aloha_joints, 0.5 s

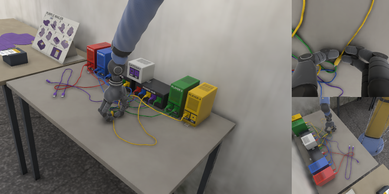R joints 54 84 -99 101 -46 -11 -23, 431 -690 2, -1 0 -100, -59 81 1, 10, tips 0 -15 158, 15 21 158, -15 14 160. Torso joints 918. Base. Camera -518 -732 673, 86 -9 -50, -4 -99 11
[0.943, 1.463, -1.736, 1.756, -0.806, -0.196, -0.407, 0.07, 0.000, -0.015, 0.158, 0.015, 0.021, 0.158, -0.015, 0.014, 0.160, 0.918, 0.000, 0.000, 0.000]

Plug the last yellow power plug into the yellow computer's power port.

[0.941, 1.462, -1.738, 1.755, -0.797, -0.197, -0.409, 0.04, 0.000, -0.010, 0.158, 0.015, 0.022, 0.160, -0.015, 0.013, 0.160, 0.918, 0.000, 0.000, 0.000]
